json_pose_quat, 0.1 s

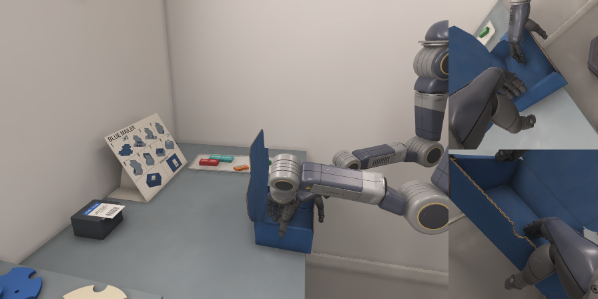R 444 -25 813, 6 5 -100, 97 25 7, 96, tips 16 -8 124, 21 106 124, 4 106 125, -12 107 122, -28 105 102. L 509 157 896, 9 6 -99, 1 100 6, 48, tips 15 -16 124, 21 -78 125, 4 -79 126, -12 -78 121, -27 -80 109. Base. Camera 482 865 1388, 25 -90 -35, -97 -26 -3
{"right": {"position": [0.444, -0.025, 0.813], "rotation": [0.007, 0.612, 0.790, 0.037], "gripper": 0.096, "thumb": [0.016, -0.008, 0.124], "index": [0.021, 0.106, 0.124], "middle": [0.004, 0.106, 0.125], "ring": [-0.012, 0.107, 0.122], "little": [-0.028, 0.105, 0.102]}, "left": {"position": [0.509, 0.157, 0.896], "rotation": [0.044, 0.007, 0.999, 0.031], "gripper": 0.048, "thumb": [0.015, -0.016, 0.124], "index": [0.021, -0.078, 0.125], "middle": [0.004, -0.079, 0.126], "ring": [-0.012, -0.078, 0.121], "little": [-0.027, -0.080, 0.109]}, "base": [0.000, 0.000, 0.000]}

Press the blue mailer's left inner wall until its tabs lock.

{"right": {"position": [0.440, -0.027, 0.802], "rotation": [-0.011, 0.613, 0.790, 0.018], "thumb": [0.016, -0.008, 0.123], "middle": [0.004, 0.100, 0.127], "ring": [-0.013, 0.106, 0.122]}, "left": {"position": [0.510, 0.159, 0.896], "rotation": [0.041, 0.006, 0.999, 0.035], "index": [0.021, -0.077, 0.125], "middle": [0.004, -0.080, 0.127], "ring": [-0.012, -0.079, 0.121], "little": [-0.027, -0.081, 0.109]}}
